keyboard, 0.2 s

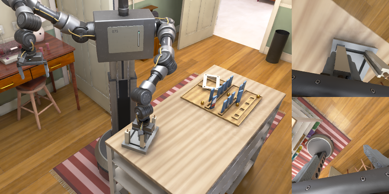R -549 746 1138, 0 100 0, -98 0 -21, 110. L 16 1050 992, 0 100 0, -92 0 38, 24. Base. Camera 1141, 2 61 79, 100 -3 0

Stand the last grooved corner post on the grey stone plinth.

L> a1 f2 x24
